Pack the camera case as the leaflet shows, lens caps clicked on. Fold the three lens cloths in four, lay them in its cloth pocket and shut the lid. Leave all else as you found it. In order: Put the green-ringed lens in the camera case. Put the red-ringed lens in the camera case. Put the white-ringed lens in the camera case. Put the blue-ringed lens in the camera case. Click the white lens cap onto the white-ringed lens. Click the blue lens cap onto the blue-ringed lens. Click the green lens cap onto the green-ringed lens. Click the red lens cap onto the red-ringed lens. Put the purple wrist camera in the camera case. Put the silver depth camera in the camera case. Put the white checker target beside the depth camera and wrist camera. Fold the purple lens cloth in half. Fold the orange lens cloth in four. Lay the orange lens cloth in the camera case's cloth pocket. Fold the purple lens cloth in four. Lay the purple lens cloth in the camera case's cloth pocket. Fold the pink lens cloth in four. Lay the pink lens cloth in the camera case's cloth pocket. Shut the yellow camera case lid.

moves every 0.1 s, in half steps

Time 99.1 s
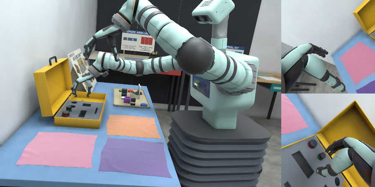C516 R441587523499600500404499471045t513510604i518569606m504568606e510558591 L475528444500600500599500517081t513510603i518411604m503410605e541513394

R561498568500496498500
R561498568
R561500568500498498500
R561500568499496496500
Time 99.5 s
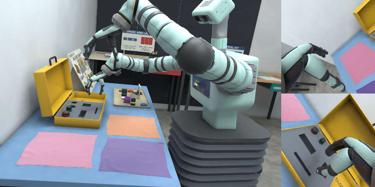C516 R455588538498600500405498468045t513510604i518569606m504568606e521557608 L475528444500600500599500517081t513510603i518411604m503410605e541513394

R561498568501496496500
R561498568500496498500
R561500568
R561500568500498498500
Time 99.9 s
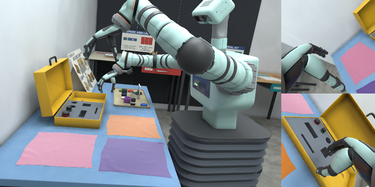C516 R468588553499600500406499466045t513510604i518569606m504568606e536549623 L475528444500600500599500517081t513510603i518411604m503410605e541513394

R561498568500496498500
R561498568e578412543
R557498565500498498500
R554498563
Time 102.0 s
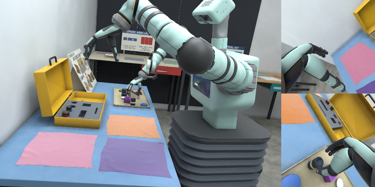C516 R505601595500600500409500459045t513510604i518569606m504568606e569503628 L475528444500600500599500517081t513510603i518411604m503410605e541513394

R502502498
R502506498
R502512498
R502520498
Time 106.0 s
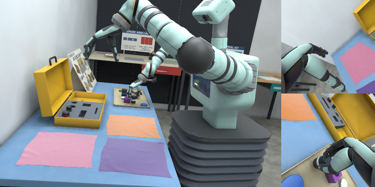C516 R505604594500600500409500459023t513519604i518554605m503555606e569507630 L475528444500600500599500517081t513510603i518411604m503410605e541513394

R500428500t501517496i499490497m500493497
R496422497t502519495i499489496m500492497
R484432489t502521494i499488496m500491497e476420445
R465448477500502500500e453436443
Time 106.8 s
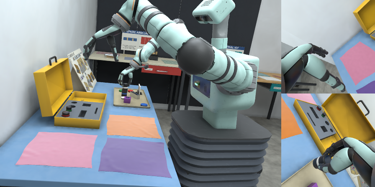C516 R488586586501600500408501461022t513519604i518554605m503554605e560496623 L474528444500600500599500517081t513510603i518411604m503410605e541513394

R424494462500506502500e464664565
R423492466499506504500e457694547
R422496461499504504500
R420496459502504502500
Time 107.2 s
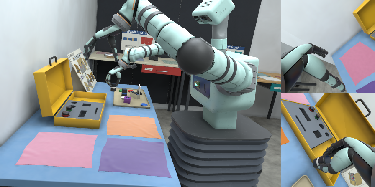C516 R471585579501600499406501465022t513519604i518554605m503554605e551532632 L475528444500600500599500517081t513510603i518411604m503410605e541513394

R421496453502504502500
R423496453502504502500
R425494456502504502500
R423494455501504504500
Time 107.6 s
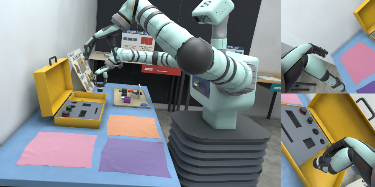C516 R453585570502600500405501468022t513519604i518554605m503554605e534547622 L474528444500600500599500517081t513510603i518411604m503410605e541513394

R422496457501504504500
R422496457502504502500
R421494455502504502500
R425496456501506504500
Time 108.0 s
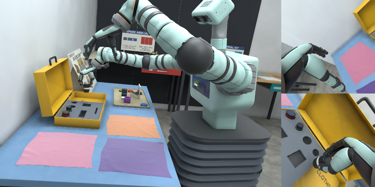C516 R435586561502600499404501471022t513519604i518554605m503554605e519552608 L475528444500600500599500517081t513510603i518411604m503410605e541513394

R436508462
R451522469503502505500t500521494m500491496
R473534481
R490542490
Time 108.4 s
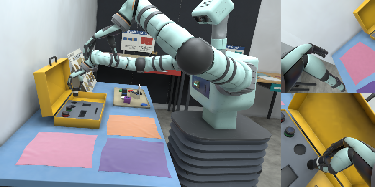C516 R424591556501600500404501473022t513519604i518554605m503554605e512555597 L474528444500600500599500517081t513510603i518411604m503410605e541513394

R499538496502500502500
R502526498
R503512496
hold
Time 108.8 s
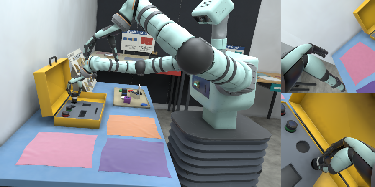C516 R424598555500600500404500473022t513519604i518554605m503554605e512558595 L475528444500600500599500517081t513510603i518411604m503410605e541513394

hold
hold
hold
hold
R502494500
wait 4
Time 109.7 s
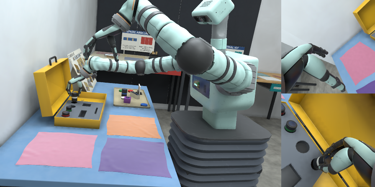C516 R424598555500600500404500473022t513519604i518554605m503554605e512558595 L475528444500600500599500517081t513510603i518411604m503410605e541513394

R502498498502500500500
R502502498504500501500
R502506498504500501500
R504506499504500501500
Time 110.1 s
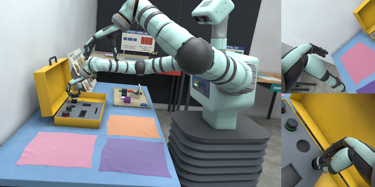C516 R424600555500600503404501473022t513519604i518554605m503554605e512558595 L475528444500600500599500517081t513510603i518411604m503410605e541513394

R504506499
R502506498
R502506498
R504506499
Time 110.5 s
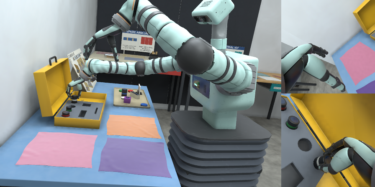C516 R424602555500600503404501473022t513519604i518554605m503554605e512559594 L475528444500600500599500517081t513510603i518411604m503410605e541513394

R504508501
R502508500
R502506498
R504506499
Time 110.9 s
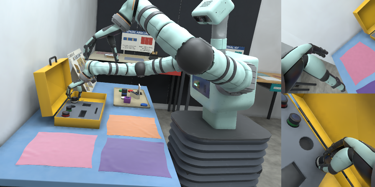C516 R424604555500600503404501473022t512519604i518554605m503554605e512560594 L475528444500600500599500517081t513510603i518411604m503410605e541513394

R504506501
R502506500
R502506500
R502496500
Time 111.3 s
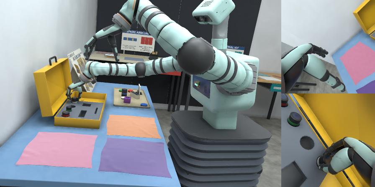C516 R424605555499600503404500473022t512519604i518554605m503554605e512561593 L475528444500600500599500517081t513510603i518411604m503410605e541513394

hold
R502498500
hold
hold
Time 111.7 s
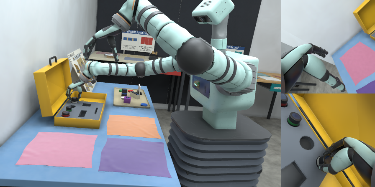C516 R424605555500600503404501473022t512519604i518554605m503554605e512561594 L475528444500600500599500517081t513510603i518411604m503410605e541513394

hold
Rt501518495i499491497
Rt500508499i499496499m501496499
Rt500499500i500501500m500501500
Rt500499500m500501500
Rt500499500i500502500m500502500
Rt500498500i500502500m500502500
Rt500496500i500505500m500505500
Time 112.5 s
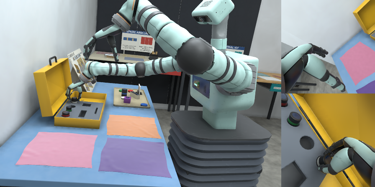C516 R424605555500600504404501473028t512516605i518556605m503557605e512561594 L475528444500600500599500517081t513510603i518411604m503410605e541513394

Rt500493500i500510500m500510500
Rt501496500
hold
hold
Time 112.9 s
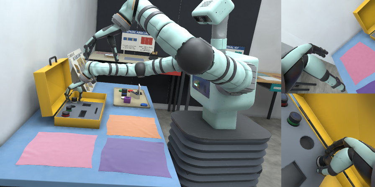C516 R424605555500600503404501473042t513511605i518566605m503567605e512561594 L475528444500600500599500517081t513510603i518411604m503410605e541513394

hold
hold
Rt500501500
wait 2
R504484499t500496500i500504500m500504500
R504470499498500500500t500493500i500507500m500506500
R502454500
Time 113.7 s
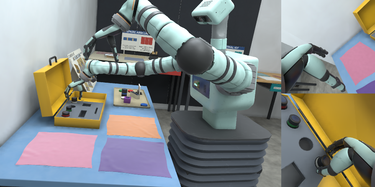C516 R424602555500600503404500473048t513509605i518570605m503570605e512560594 L475528444500600500599500517081t513510603i518411604m503410605e541513394

R504442503498500500500
R509436508496500499500
R517438519496502499500
R530454536496504499500
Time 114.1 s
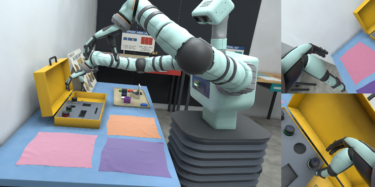C516 R425591556500600501404500473055t513506605i518573605m503573605e513554598 L475528444500600500599500517081t513510603i518411604m503410605e541513394

R542474550498504500500
R548486562500504500500
R553494569500504498500
R554498571500504498500
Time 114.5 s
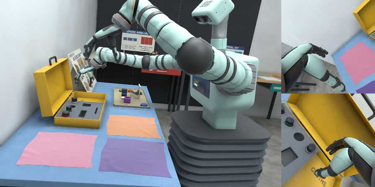C516 R435586570500600500403500477055t513505605i518573605m503573605e522552612 L475528444500600500599500517081t513510603i518411604m503410605e541513394

R554498571500504500500
R557498569498506500500
R557498569500506498500
R556498571500504498500
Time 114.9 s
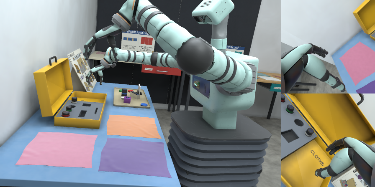C516 R446586584499600500402499480055t513505605i518573605m503573605e536546624 L475528444500600500599500517081t513510603i518411604m503410605e541513394

R554498571500504498500
R554498571500506498500
R556498571500506498500
R557498569500504500500
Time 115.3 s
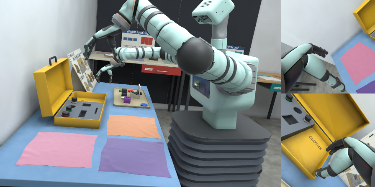C516 R459587601500600500401500484055t513505605i518573605m503573605e551534632 L475528444500600500599500517081t513510603i518411604m503410605e541513394

R556496571500504500500
R557496565498504498500e520354469
R556498563500504498500e501362451
R555492569502506500500
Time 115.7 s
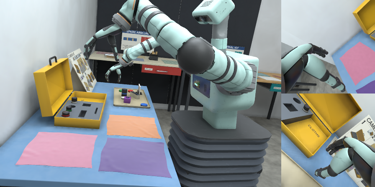C516 R471587616500600500401500487055t513505605i518573605m503573605e557505627 L475528444500600500599500517081t513510603i518411604m503410605e541513394

R556492573500508500500
R556496573
R556500569500504498500
R550510560500504498500e532510512
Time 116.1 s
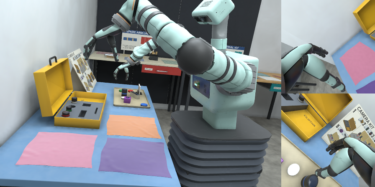C516 R483586632499600500400499492055t513505605i518573605m503573605e565500626 L475528444500600500599500517081t513510603i518411604m503410605e541513394

R540524546e523524516
R526538525500502498500e505528515
R512546510e490528512
R504540503e486526510
